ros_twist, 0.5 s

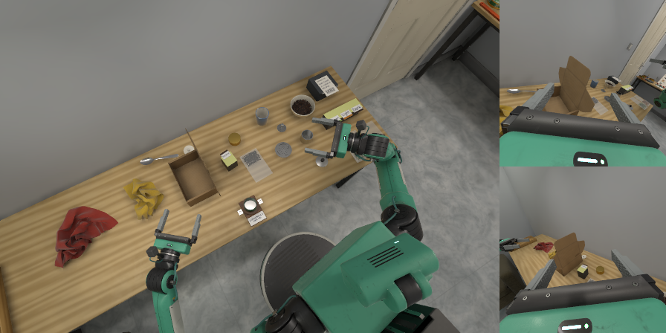R 487 -209 407, 81 56 -16, 58 -82 3, 110. L 559 308 318, 65 -75 -12, -74 -66 13, 110. Base. Camera 289 220 1221, 28 -22 -94, -62 -78 0

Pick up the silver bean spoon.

right_twist: {linear: {x: 0.000, y: 0.003, z: 0.000}, angular: {x: 0.00, y: 0.00, z: 0.00}}
right_gripper: {position: 0.110}
left_twist: {linear: {x: 0.000, y: 0.003, z: -0.001}, angular: {x: 0.00, y: 0.00, z: 0.00}}
left_gripper: {position: 0.110}
cmd_vel: {linear: {x: 0.072, y: 0.269}, angular: {z: -0.385}}
